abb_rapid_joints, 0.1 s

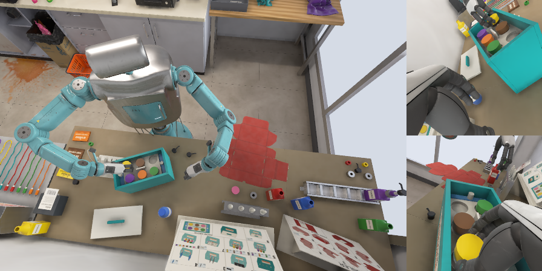R joints 85 58 -91 111 115 -51 -21, 390 -142 212, -34 17 -93, 39 92 3, 40, tips 15 18 124, 22 74 125, 4 73 125. L joints 55 38 -25 94 82 -95 -39, 500 220 262, 0 0 -100, -25 97 0, 50, tips 15 -14 124, 21 -79 125, 4 -79 125. Torso joints 325. Base. Camera 690 238 1205, -38 5 -93, 16 99 -1
T_ROB_R: MoveAbsJ [85.2,58.0,-91.3,110.7,115.0,-51.1,-21.3], vmax, fine, tool0;
T_ROB_R: g_MoveTo 40.4;
T_ROB_R: Set_thumb [15.2,18.1,124.3];
T_ROB_R: Set_index [21.6,73.6,125.1];
T_ROB_R: Set_middle [4.2,73.4,125.0];
T_ROB_L: MoveAbsJ [54.9,37.8,-25.4,94.2,82.0,-95.4,-39.3], vmax, fine, tool0;
T_ROB_L: g_MoveTo 49.9;
T_ROB_L: Set_thumb [15.2,-14.1,124.5];
T_ROB_L: Set_index [21.3,-79.0,125.3];
T_ROB_L: Set_middle [4.0,-79.0,125.4];
Set_torso [325.2];
Set_base [0.0,0.0,0.0];

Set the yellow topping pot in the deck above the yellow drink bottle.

T_ROB_R: MoveAbsJ [84.9,58.0,-91.3,110.6,114.8,-50.8,-21.5], vmax, fine, tool0;
T_ROB_R: g_MoveTo 25.6;
T_ROB_R: Set_thumb [15.4,22.1,123.8];
T_ROB_R: Set_index [21.5,71.1,124.6];
T_ROB_R: Set_middle [4.3,72.9,125.5];
T_ROB_L: g_MoveTo 50.2;
T_ROB_L: Set_thumb [15.3,-14.2,124.5];
T_ROB_L: Set_index [21.3,-79.2,125.3];
T_ROB_L: Set_middle [4.1,-79.1,125.4];
Set_base [-0.2,-0.2,0.0];
